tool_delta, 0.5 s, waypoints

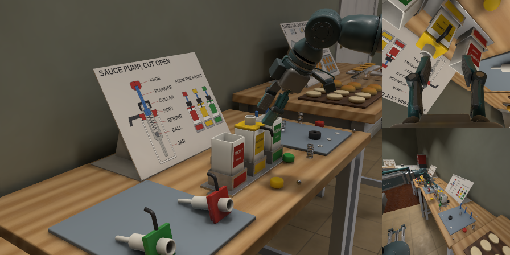R 175 250 934, -41 85 32, 3 36 -93, 50. Base. Camera 425, 0 29 96, 100 1 0

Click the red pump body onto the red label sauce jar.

R472593503514494397500 B500500500
